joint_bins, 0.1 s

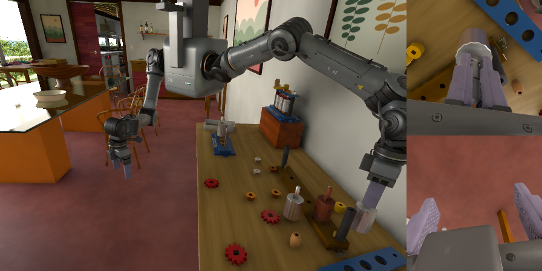R joints 21 -10 -40 84 21 -108 20, 461 42 784, 0 0 -100, 0 -100 0, 94. L joints 139 58 108 59 41 50 43, 185 852 953, 1 0 -100, 100 -2 1, 11. Torso joints 376. Base. Camera 800 815 1303, -68 -61 -40, -68 73 4

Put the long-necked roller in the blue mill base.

128 128 128 128 128 128 128 255 133 117 117 141 134 126 125 1 128 128 128 128
